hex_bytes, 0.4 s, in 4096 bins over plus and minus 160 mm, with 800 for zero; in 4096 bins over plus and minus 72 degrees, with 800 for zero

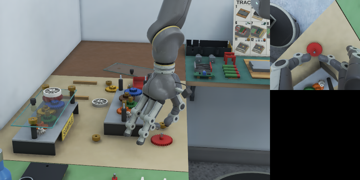R 85 551 1077, 0 100 0, -78 0 -62, 20, tips 0 -24 158, 30 107 170, 0 20 160, -30 106 170. Base. Camera 603, 0 37 93, 100 -1 0

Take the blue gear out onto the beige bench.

4C47175E9806803976D148008008008008707A88008008008008707B0800800800
